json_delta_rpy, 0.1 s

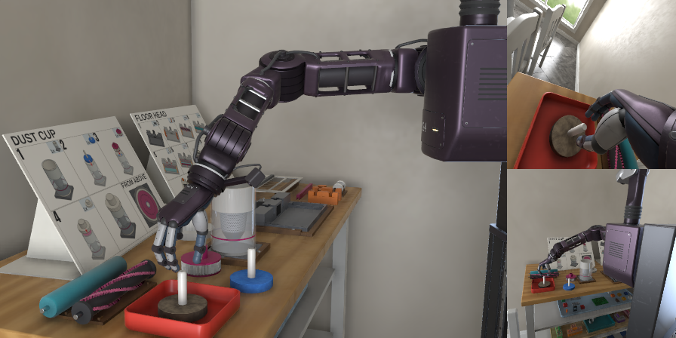R 546 153 90, 1 0 -100, 76 65 0, 33, tips 12 15 105, 20 59 106, 5 62 105, -8 35 51, -19 34 46. Base. Camera 451 968 381, -1 -98 -18, -100 1 0

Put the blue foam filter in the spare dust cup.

{"arm": {"position": {"x": -14.1, "y": -16.0, "z": 3.1}, "rotation": {"roll": 0.0, "pitch": 0.2, "yaw": -0.9}, "grip": 0.47}}
